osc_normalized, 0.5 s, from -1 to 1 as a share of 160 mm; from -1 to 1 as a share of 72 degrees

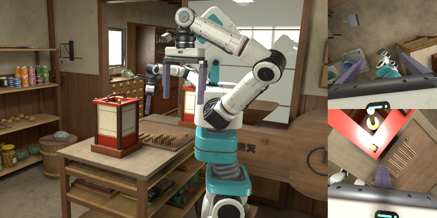R 432 -256 214, 11 -4 -99, 16 -98 6, 0. L 179 400 431, 0 0 -100, 87 -50 0, 128. Base. Camera 111 1350 604, 13 -97 -22, -99 -14 3

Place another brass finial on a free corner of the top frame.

[0.000, -0.004, 0.000, 0.000, 0.000, 0.000, 1.00, 0.005, -0.001, -0.001, 0.000, 0.000, 0.000, -1.00, 0.000, 0.000, -0.090]
